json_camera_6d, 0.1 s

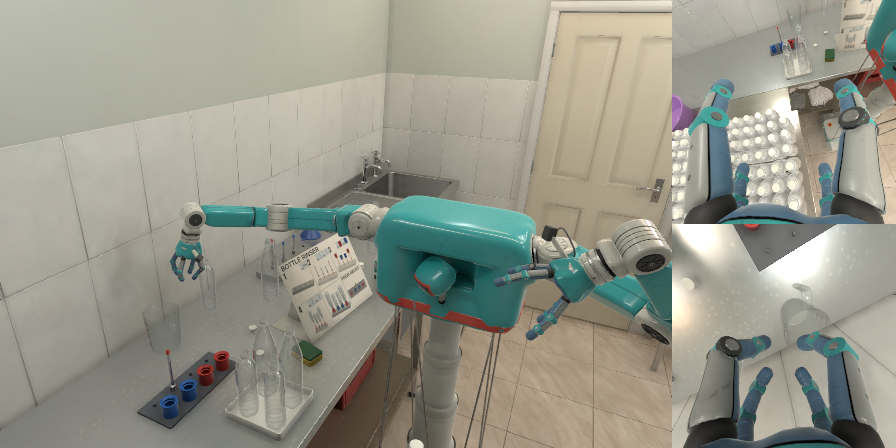R -495 166 1546, -22 90 37, -96 -26 6, 42, tips 0 -28 123, 27 0 123, 0 28 123, -28 0 123. L 346 143 870, -70 50 51, 5 -68 73, 126, tips 0 73 123, 73 0 123, 0 -73 123, -73 0 123. Base. Camera 1041, 1 -92 -39
{"right": {"position": [-0.495, 0.166, 1.546], "rotation": [-0.155, 0.347, -0.925, -0.964, -0.258, 0.065], "gripper": 0.042, "thumb": [0.000, -0.028, 0.123], "index": [0.027, 0.000, 0.123], "middle": [0.000, 0.028, 0.123], "ring": [-0.028, 0.000, 0.123]}, "left": {"position": [0.346, 0.143, 0.870], "rotation": [-0.712, -0.542, -0.447, 0.055, -0.676, 0.735], "gripper": 0.126, "thumb": [0.000, 0.073, 0.123], "index": [0.073, 0.000, 0.123], "middle": [0.000, -0.073, 0.123], "ring": [-0.073, 0.000, 0.123]}, "base": [0.000, 0.000, 0.000]}

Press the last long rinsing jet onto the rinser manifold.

{"right": {"position": [-0.495, 0.183, 1.522], "rotation": [0.010, 0.372, -0.928, -0.973, -0.212, -0.096], "gripper": 0.043, "thumb": [0.000, -0.028, 0.123], "index": [0.028, 0.000, 0.123], "middle": [0.000, 0.029, 0.123], "ring": [-0.028, 0.000, 0.123]}, "left": {"position": [0.346, 0.143, 0.870], "rotation": [-0.711, -0.543, -0.447, 0.055, -0.676, 0.735], "gripper": 0.126, "thumb": [0.000, 0.073, 0.123], "index": [0.073, 0.000, 0.123], "middle": [0.000, -0.073, 0.123], "ring": [-0.073, 0.000, 0.123]}, "base": [0.000, 0.000, 0.000]}
